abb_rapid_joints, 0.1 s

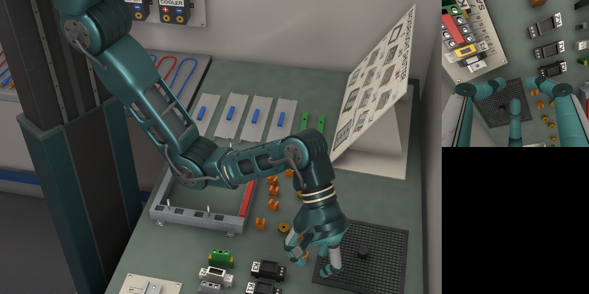R joints -16 30 97 -21 -92 -154, 560 96 119, 0 -1 -100, -95 30 0, 38, tips 0 -27 152, 24 14 153, -24 14 153. Torso joints 714. Base. Camera 950 -498 1022, -55 51 -66, 70 71 -4
MoveAbsJ [-16.0,29.9,97.2,-21.0,-92.2,-154.1], vmax, fine, tool0;
g_MoveTo 38.0;
Set_thumb [0.0,-27.0,152.1];
Set_index [23.8,13.7,152.6];
Set_middle [-23.8,13.7,152.6];
Set_torso [713.7];
Set_base [0.0,0.0,0.0];

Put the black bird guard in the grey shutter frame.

MoveAbsJ [-21.6,32.5,93.2,-20.5,-90.6,-153.7], vmax, fine, tool0;
Set_index [24.0,13.7,152.1];
Set_middle [-24.0,13.7,152.1];
